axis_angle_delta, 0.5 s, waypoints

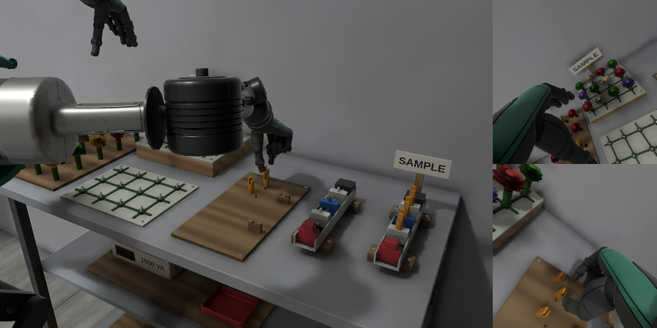R 597 -379 74, 1 0 -100, 100 -9 1, 16, tips 15 25 125, 15 69 126, 6 43 74, -10 40 66, -21 39 60. L 494 -55 335, 0 0 -100, -100 0 0, 96, tips 15 12 123, 21 -106 124, 4 -106 125, -13 -107 122, -28 -104 102. Base. Camera -249 -764 514, 80 41 -43, 46 -89 -1

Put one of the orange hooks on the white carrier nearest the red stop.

right position: -0.2 -0.1 -1.5; rotation: 0.55 0.82 -0.17 0.7; gripper: 0.7; thumb: 0.0 0.6 0.0; index: 0.0 -0.5 0.0; middle: 0.0 0.0 0.0; ring: 0.0 0.0 0.0; little: 0.0 0.0 0.0
left position: 0.0 0.0 0.0
base: 0.0 0.0 0.0
